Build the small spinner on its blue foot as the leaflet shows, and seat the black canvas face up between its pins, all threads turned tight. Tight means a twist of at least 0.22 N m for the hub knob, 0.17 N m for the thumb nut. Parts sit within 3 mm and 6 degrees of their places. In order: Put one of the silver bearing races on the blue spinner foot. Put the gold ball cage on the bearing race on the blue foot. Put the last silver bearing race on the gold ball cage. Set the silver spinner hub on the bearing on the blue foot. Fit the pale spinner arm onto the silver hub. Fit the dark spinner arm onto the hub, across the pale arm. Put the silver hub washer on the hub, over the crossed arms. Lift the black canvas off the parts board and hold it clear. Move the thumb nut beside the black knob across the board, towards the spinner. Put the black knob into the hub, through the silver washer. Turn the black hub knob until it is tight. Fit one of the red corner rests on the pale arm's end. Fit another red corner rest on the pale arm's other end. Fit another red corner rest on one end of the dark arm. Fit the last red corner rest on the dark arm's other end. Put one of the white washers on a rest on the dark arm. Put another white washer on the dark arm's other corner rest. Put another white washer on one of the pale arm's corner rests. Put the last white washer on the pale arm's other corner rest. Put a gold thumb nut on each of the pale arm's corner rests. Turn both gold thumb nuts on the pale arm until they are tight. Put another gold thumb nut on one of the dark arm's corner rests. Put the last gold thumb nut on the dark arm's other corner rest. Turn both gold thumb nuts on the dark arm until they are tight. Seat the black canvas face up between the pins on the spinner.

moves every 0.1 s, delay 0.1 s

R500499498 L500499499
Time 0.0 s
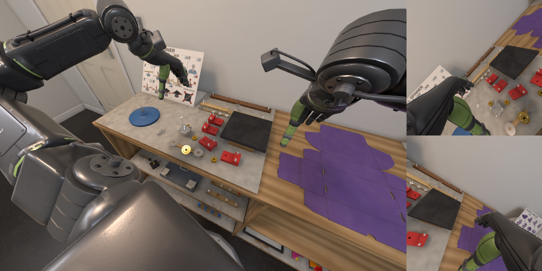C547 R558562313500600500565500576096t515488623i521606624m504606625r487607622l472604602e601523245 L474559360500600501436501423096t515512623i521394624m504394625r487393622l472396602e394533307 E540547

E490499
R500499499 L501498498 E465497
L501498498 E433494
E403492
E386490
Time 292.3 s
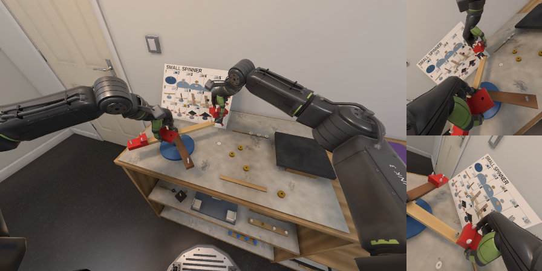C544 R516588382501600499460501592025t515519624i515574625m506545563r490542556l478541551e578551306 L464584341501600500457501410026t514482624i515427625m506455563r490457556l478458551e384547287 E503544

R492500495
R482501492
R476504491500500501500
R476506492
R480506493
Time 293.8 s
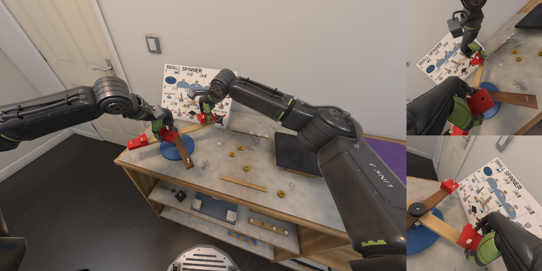C544 R502594377501600499461501592025t515519624i515574625m506545563r490542556l478541551e571553308 L464585341501600500457501410026t514482624i515427625m506455563r490457556l478458551e385547287 E503544

R500502498
R500502498
R500501499
R501500499
hold
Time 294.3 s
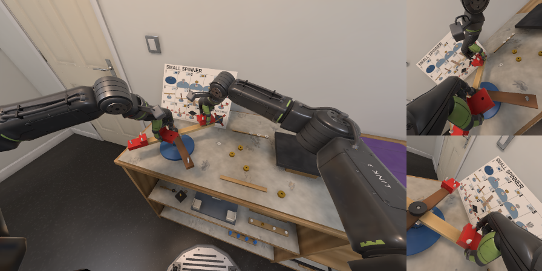C544 R502596377501600499461501592025t515519624i515574625m506545563r490542556l478541551e571554308 L464585341501600500457501410026t514482624i515427625m506455563r490457556l478458551e384547287 E503544

hold
hold
R501503499e499500501
R501507499e500501500
R501508499
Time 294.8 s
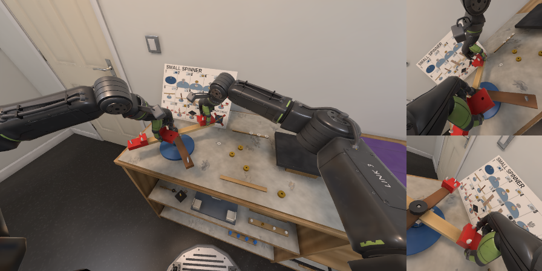C544 R502597377501600499461501592025t515519624i515574625m506545563r490542556l478541551e571554308 L464584341501600500457501410026t514482624i515427625m506455563r490457556l478458551e384546287 E503544

R501506498
R501506498
R501506499
R501504499
R501501499
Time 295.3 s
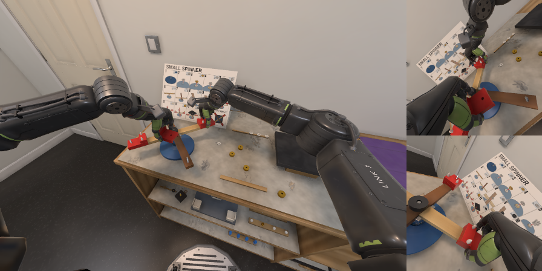C544 R502601377501600499461501592025t515519624i515574625m506545563r490542556l478541551e572556308 L464584341501600500457501410026t514482624i515427625m506455563r490457556l478458551e384546287 E503544

hold
hold
hold
Rt501510499i502489498 L508498493500507500500
Rt499500500i500499500 L516497487500515500500
R501497498t500498500i500502500 L520498485501521500500
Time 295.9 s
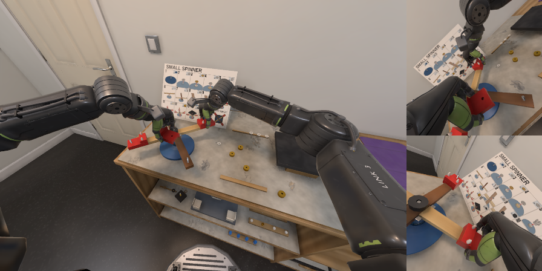C544 R502601377501600499461501592026t515518625i515574626m506545563r490542556l478541551e572556308 L466584339501600500451501413026t514482624i515427625m506455563r490457556l478458551e385547287 E503544

R501493498t500497500i499504500 L520500485501524500500
R501483499t501492500i500509500m500499503r500499502l500499501 L519501485500525500500
R503473498i500508500m500499506r500497503l501497503 L519502485500525500500
R513466494501502501500t500496500m500500506r500499506l500498505 L518505486500524499500
R524465490501505501500i501501500m500500506r500499504l500499503 L518508486500522499500
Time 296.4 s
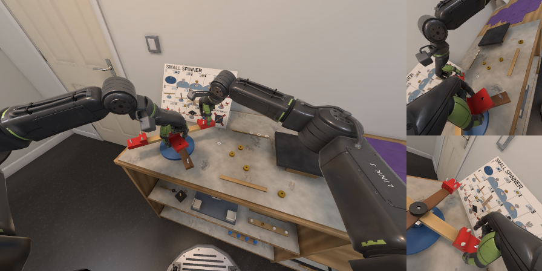C544 R503593377500600499461501592039t515510625i515583626m506544567r490540559l479539553e572553308 L477585332501600501418501443026t514482624i515427625m506455563r490457556l478458551e387549289 E503544

R527476489m500500505r500500503l500500502 L516510488500516500500e508504508
R523492490500502500500i500499500m500500504r500500502l501500502e520495493 L512510491500510500500
R514499494m500500503r500500502 L506506495
R504499498500501500500r500500502
Rr500500502l500500502
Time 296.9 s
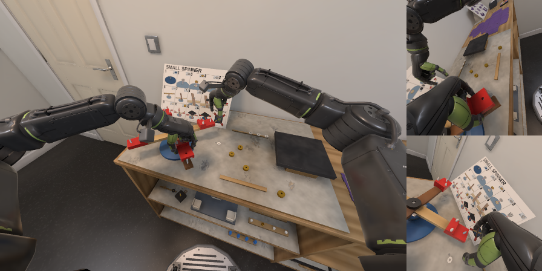C544 R513585373499600500466499594039t515510625i515583626m506544574r490540564l479539557e582549304 L482590328501600500407501462026t514482624i515427625m506455563r490457556l478458551e389551293 E503544

Rr500500502
L500499499
Rl500500501 L501503497501500500500
L502506496
L501507497501500500500
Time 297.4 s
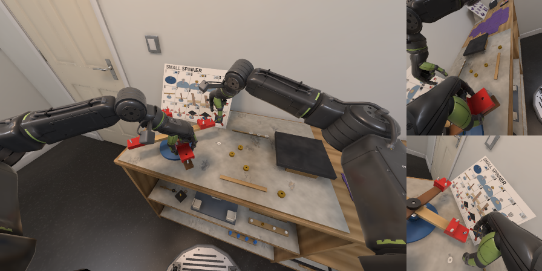C544 R513585373500600500467500594038t515510625i515583626m506544574r490540566l478539559e582549304 L482591327502600501407502462026t514482624i515427625m506455563r490457556l478458551e389551292 E503544

L501505498
L500504499
L500503500
L500502500
L501501499
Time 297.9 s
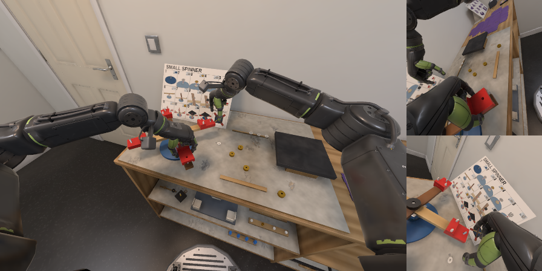C544 R513585373500600500467500594038t515510625i515583626m506544574r490540566l478539559e582549304 L482594327502600502407502462026t514482624i515427625m506455563r490457556l478458551e389553292 E503544

L501501499
hold
hold
hold
L501503499500500501500
L501507499499500502500
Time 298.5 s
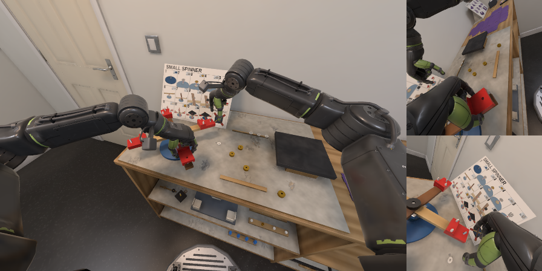C544 R513585373500600500467500594038t515510625i515583626m506544574r490540566l478539559e582549304 L483595327502600502407502462026t514482624i515427625m506455563r490457556l478458551e389553292 E503544

L500508499
L500506499
L501506499
L501506499
L501504499
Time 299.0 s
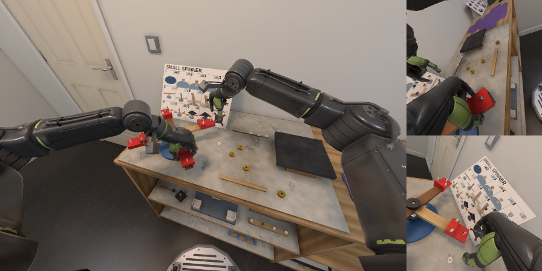C544 R513585373500600500467500594038t515510625i515583626m506544574r490540566l478539559e582549304 L482600327500600500407500462026t515482624i515427625m506455563r490457556l478458551e389555293 E503544

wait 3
L500499499t501489498i501511498
Lt499500500i500501500
Lt500502500i500498500
Lt500504500i500496500
Lt500508500i500491500m500501503r500501502l500501501
Li500491500m500501506r500500504l501503503
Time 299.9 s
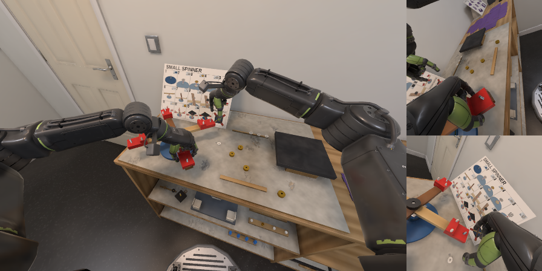C544 R513585373500600500467500594038t515510625i515583626m506544574r490540566l478539559e582549304 L482601327500600500407500462030t515485624i514424625m506455563r490457556l478458551e389556293 E503544

Lt501503500i501495500m500502507r500501504l500501504
Lm500500506r500503504l500501503
L501498499m500500505r500502504l501500505
L501496499t500499500r500501505
L501489499m500500502l501500504
